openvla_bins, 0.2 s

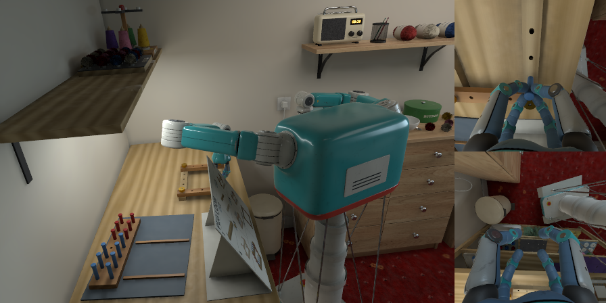R 360 -42 1515, 5 91 42, -55 37 -75, 40, tips 0 -27 123, 27 0 123, 0 26 123, -26 0 123. L -25 109 1417, 2 91 41, 64 -33 69, 11, tips 0 11 123, 13 0 122, 0 -14 123, -12 0 122. Base. Camera 792, -5 -90 -44

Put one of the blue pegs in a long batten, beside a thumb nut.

128 128 128 128 128 128 80 128 128 128 128 128 128 128 128 128 128 128 128 126 113 120 128 128 128 43 128 133 128 132 128 128 128 124 128 124 128 128 128 128 128
